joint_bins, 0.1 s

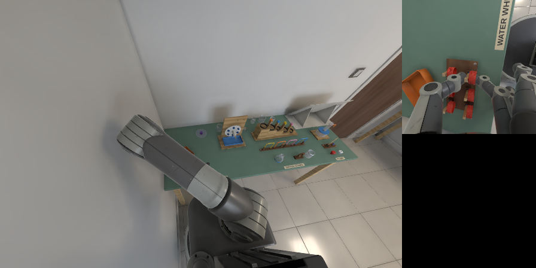R joints -56 59 -24 133 -17 -15 -114, 409 114 55, 23 -17 -96, -97 -4 -22, 3, tips 0 -17 174, 30 103 173, 0 10 175, -30 101 174. Torso joints 916. Base. Camera 15 146 998, 61 -9 -79, -14 -99 0

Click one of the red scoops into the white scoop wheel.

128 122 127 131 125 132 127 0 128 128 128 128 127 129 128 128 128 128 128 128 128 128 128 128
